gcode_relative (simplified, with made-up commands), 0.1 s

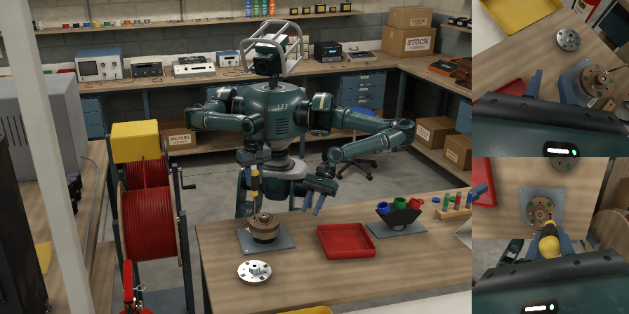R 493 49 251, 0 0 -100, 69 -72 0, 29. L 484 244 160, 65 -24 -72, -35 -93 -1, 33. Base. Camera 1789 441 962, -86 -30 -42, -32 95 -3

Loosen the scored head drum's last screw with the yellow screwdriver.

T1 G91 G1 X0.6 Y-0.5 Z5.6 A0.2 B0.0 C-0.4 S0.0
T2 G91 G1 X-7.8 Y-14.6 Z2.2 A1.4 B2.0 C-4.3 S25.2
